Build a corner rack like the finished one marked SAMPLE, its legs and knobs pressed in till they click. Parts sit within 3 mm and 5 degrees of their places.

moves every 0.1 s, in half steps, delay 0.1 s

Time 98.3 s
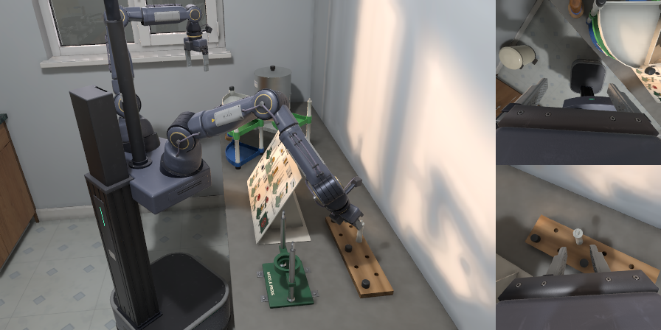C529 R580705513546581536561500421042e513610540 L438624696500600500572500430110e365563667

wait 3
R496496502
hold
R498496502
hold
hold
R506516508
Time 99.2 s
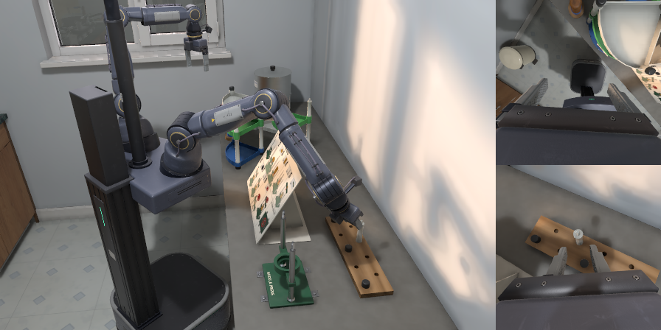C529 R580704513547581536561500421042e513610540 L438624696500600500572500430110e365563667

R518534516
R526548524
R528550526
R526546524
R522536518
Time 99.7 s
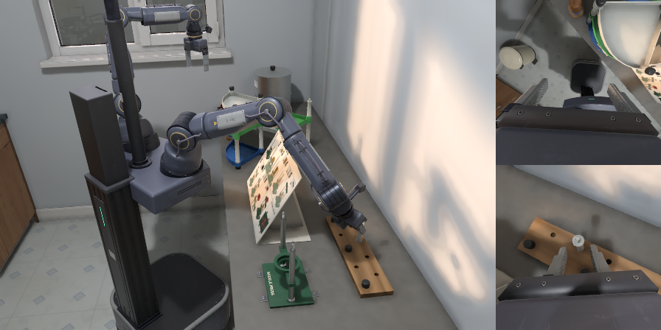C529 R586714517546581536561500421042e516617541 L438624696500600500572500430110e365563667

R516530514
R512524512
R506512508
hold
R498496500
